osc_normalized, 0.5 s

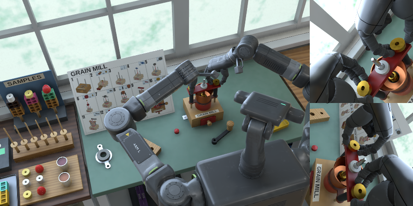R 551 -114 193, 0 0 -100, 49 87 0, 26, tips 14 25 125, 23 66 125, 5 66 125, -10 42 56, -22 42 51. L 552 -7 194, 0 1 -100, -93 36 0, 26, tips 16 -24 124, 24 -67 125, 5 -65 125, -10 -41 56, -22 -42 51. Base. Camera -461 348 1387, 63 -12 -77, -27 -96 -7

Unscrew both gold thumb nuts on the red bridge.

[0.000, 0.028, 0.009, 0.107, 0.049, -0.650, 0.00, 0.006, -0.039, 0.000, 0.000, 0.067, 0.000, 0.007, 0.059, 0.000, 0.001, -0.009, 0.032, 0.004, -0.010, 0.032, -0.005, -0.026, 0.008, -0.119, 0.023, -0.342, 0.01, -0.004, 0.040, 0.000, 0.000, -0.056, 0.000, 0.006, -0.060, 0.000, 0.001, 0.009, 0.042, -0.001, 0.008, 0.032, 0.000, 0.000, 0.000]
